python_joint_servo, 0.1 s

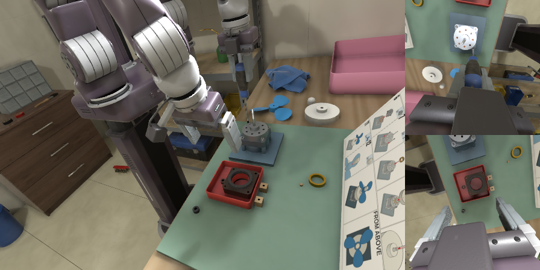R joints 18 8 39 103 26 36 -124, 380 -232 214, 3 26 -97, 99 -10 1, 94. L joints -29 7 36 99 0 39 -66, 367 20 246, 0 -1 -100, -100 7 0, 29. Torso joints 804. Base. Camera 584 -545 497, -49 66 -57, 87 43 -24
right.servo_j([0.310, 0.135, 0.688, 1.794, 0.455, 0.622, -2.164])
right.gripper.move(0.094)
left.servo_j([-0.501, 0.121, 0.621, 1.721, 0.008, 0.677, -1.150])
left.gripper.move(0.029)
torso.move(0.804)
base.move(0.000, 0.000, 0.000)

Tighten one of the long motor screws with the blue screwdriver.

right.servo_j([0.310, 0.135, 0.687, 1.794, 0.454, 0.623, -2.163])
left.servo_j([-0.506, 0.142, 0.616, 1.705, -0.005, 0.682, -1.641])
left.gripper.move(0.000)
